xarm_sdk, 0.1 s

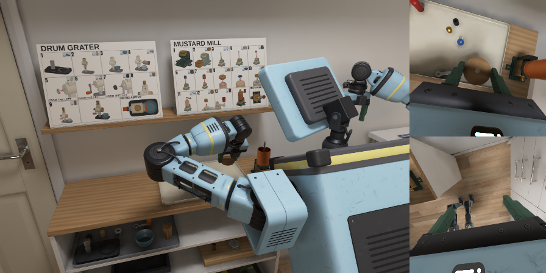R 437 -334 275, 0 0 -100, 0 -100 0, 110. L 479 210 143, 51 1 -86, 0 -100 -1, 58. Base. Camera -441 551 674, 89 -23 -40, -26 -97 -1
right.set_servo_cartesian([437.4, -334.2, 275.3, 179.9, 0.0, 0.0])
right.set_gripper_position(850)
left.set_servo_cartesian([479.1, 210.0, 143.3, -179.1, -30.4, -0.3])
left.set_gripper_position(451)
base.move(0.0, 0.0, 0.0)

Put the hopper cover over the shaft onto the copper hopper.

right.set_servo_cartesian([437.3, -334.3, 275.2, 180.0, 0.0, 0.0])
left.set_servo_cartesian([476.0, 159.1, 168.3, -179.2, -30.4, -0.3])
left.set_gripper_position(406)
base.move(-0.1, 0.1, 0.0)
